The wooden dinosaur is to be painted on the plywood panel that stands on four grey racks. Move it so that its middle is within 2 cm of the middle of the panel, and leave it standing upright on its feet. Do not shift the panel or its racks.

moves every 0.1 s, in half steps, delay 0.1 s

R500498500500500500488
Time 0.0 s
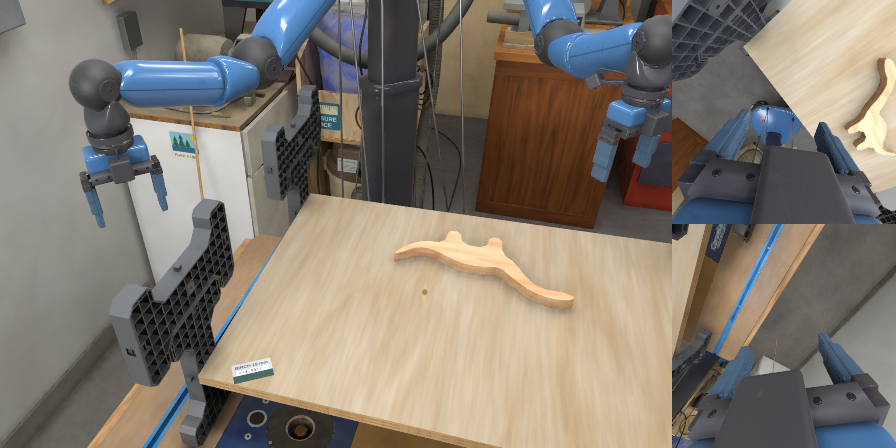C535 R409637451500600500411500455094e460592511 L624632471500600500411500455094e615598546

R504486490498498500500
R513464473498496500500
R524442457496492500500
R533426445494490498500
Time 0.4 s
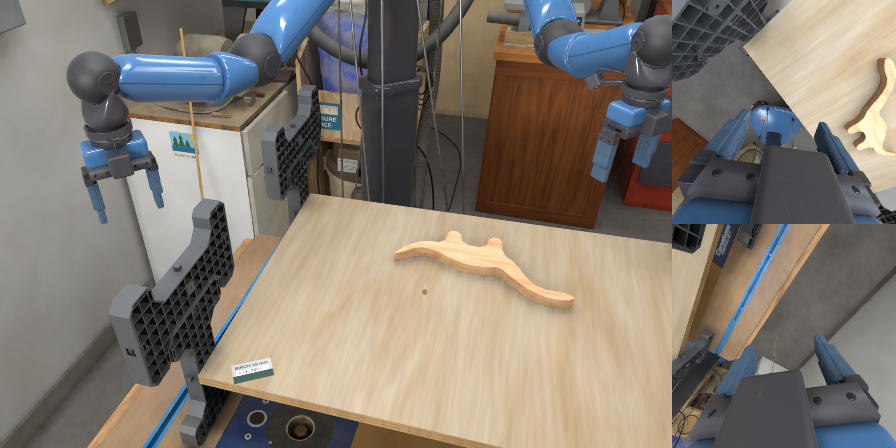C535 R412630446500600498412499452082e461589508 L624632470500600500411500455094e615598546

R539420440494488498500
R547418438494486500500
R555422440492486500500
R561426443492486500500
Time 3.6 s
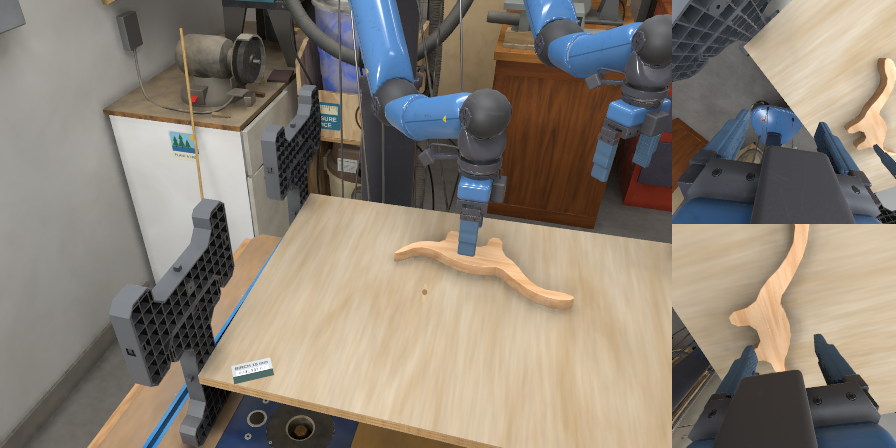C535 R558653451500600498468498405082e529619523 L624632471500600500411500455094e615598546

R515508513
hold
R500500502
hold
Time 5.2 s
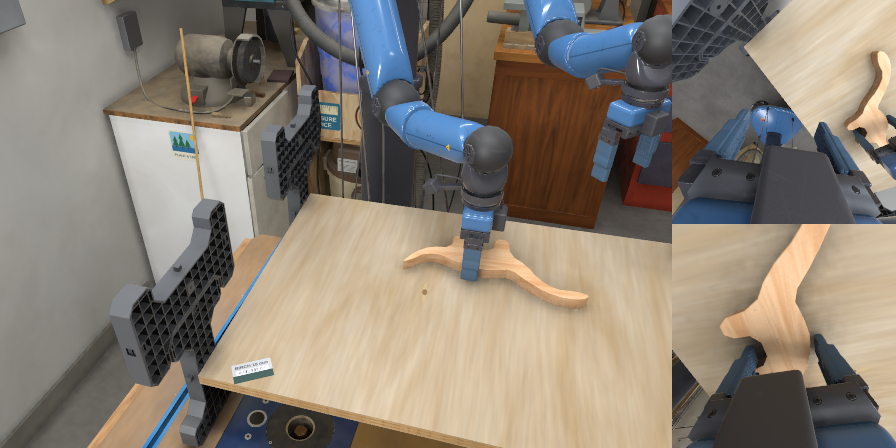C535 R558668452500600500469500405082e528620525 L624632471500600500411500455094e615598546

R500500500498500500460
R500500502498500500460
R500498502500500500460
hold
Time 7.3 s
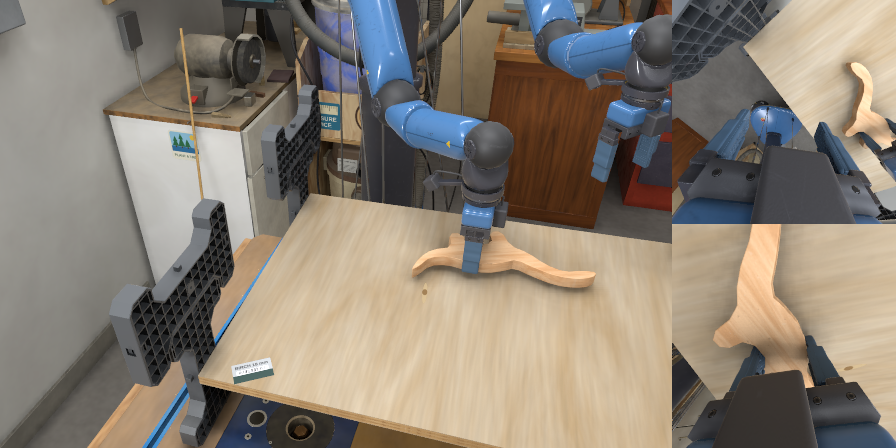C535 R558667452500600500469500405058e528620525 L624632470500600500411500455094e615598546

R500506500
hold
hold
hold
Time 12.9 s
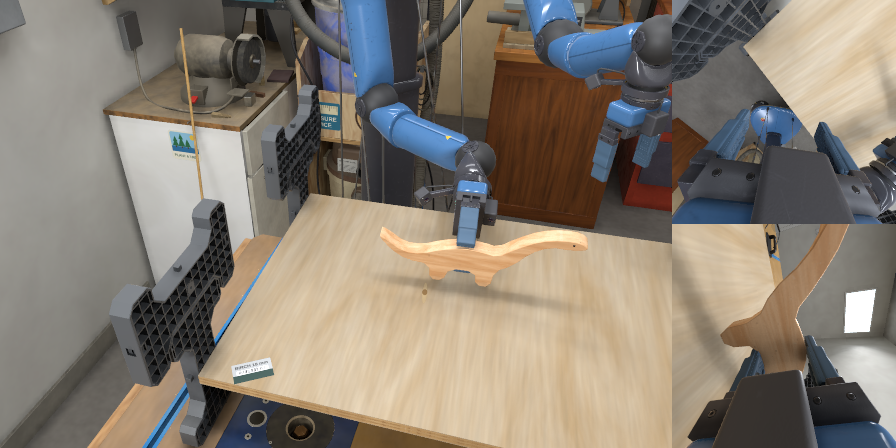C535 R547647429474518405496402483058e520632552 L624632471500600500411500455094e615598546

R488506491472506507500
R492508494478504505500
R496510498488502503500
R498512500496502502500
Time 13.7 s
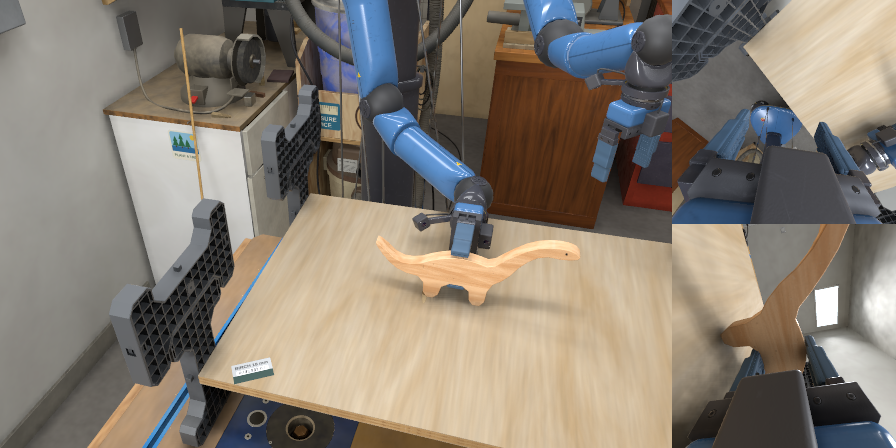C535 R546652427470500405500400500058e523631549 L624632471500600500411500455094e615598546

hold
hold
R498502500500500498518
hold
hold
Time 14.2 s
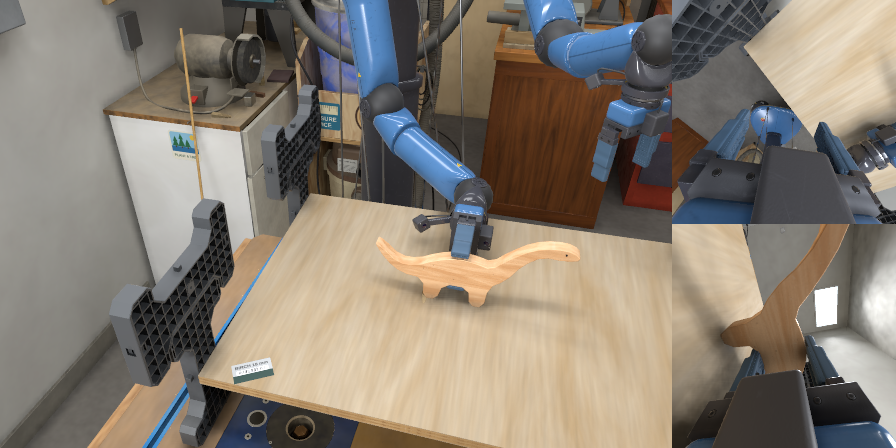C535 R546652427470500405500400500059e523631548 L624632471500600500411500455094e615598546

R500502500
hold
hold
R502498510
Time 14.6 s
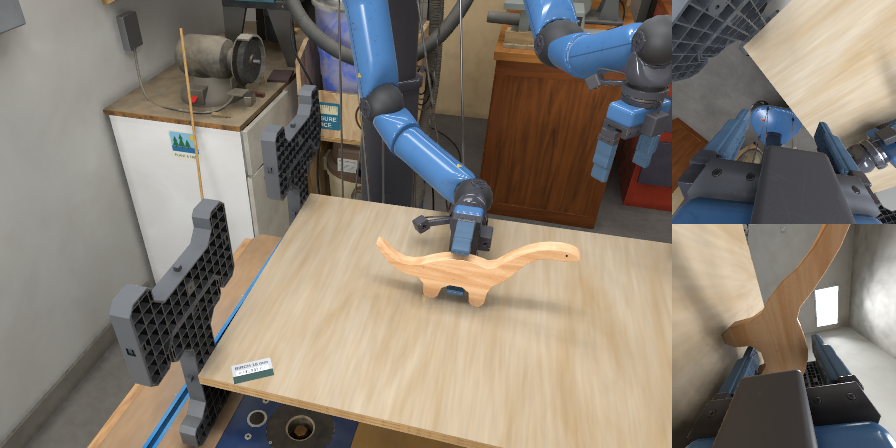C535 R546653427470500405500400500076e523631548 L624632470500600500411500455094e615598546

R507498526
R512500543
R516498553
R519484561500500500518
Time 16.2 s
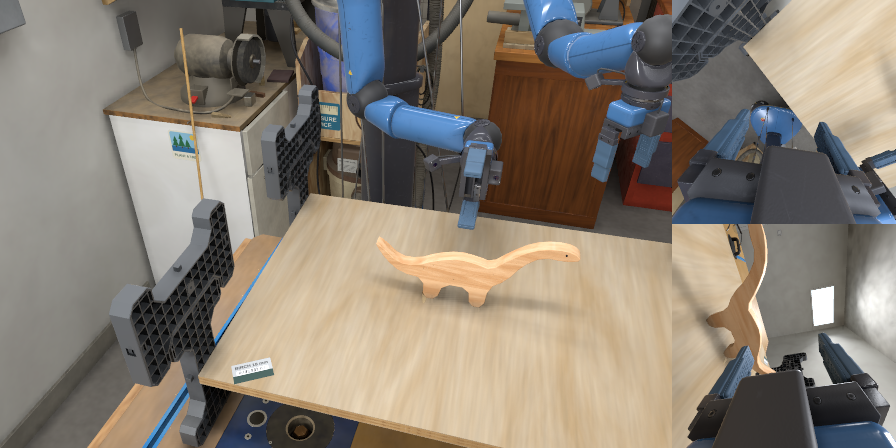C535 R553632449470500405500400500094e515634563 L624632471500600500411500455094e615598546

hold
hold
hold
hold
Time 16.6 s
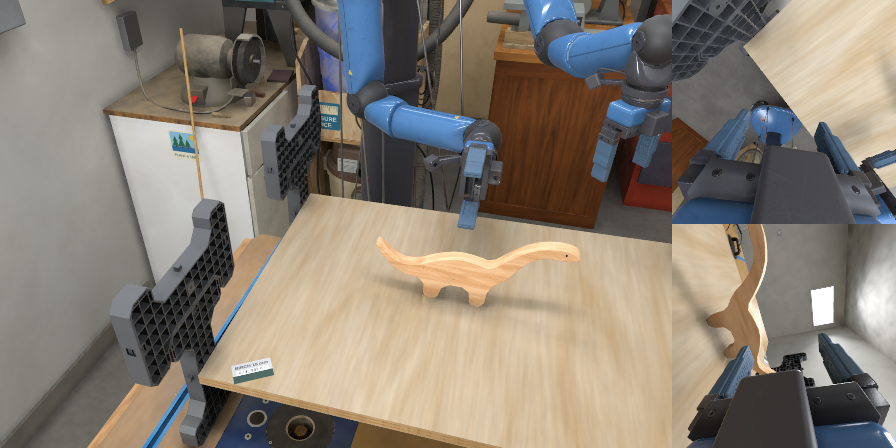C535 R553632449470500405500400500094e515634563 L624632471500600500411500455094e615598546

done
